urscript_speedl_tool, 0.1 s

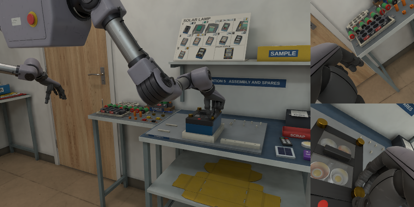R 256 322 1062, -1 100 1, 73 0 68, 14, tips 14 33 124, 22 63 126, 5 60 125, -12 43 56, -28 40 51. L -578 273 1305, 0 100 0, -48 0 -88, 96, tips 15 12 123, 26 -105 124, 5 -106 125, -16 -106 122, -40 -102 103. Base. Camera 451, -1 23 97, 100 3 0

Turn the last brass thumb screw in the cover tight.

speedl(in_tool([0.004, 0.004, 0.001, 0.01, -0.01, 1.91]), a=5) # right
rq_move(255) # right
set_thumb([0.000, 0.000, 0.000]) # right
set_index([0.000, 0.000, 0.000]) # right
set_middle([0.000, 0.000, 0.000]) # right
set_ring([0.000, 0.000, 0.000]) # right
set_little([0.000, 0.000, 0.000]) # right
speedl(in_tool([0.000, 0.000, 0.000, 0.00, 0.00, 0.00]), a=5) # left
rq_move(0) # left
set_thumb([0.000, 0.000, 0.000]) # left
set_index([0.000, 0.000, 0.000]) # left
set_middle([0.000, 0.000, 0.000]) # left
set_ring([0.000, 0.000, 0.000]) # left
set_little([0.000, 0.000, 0.000]) # left
set_base([0.000, 0.000, 0.00])
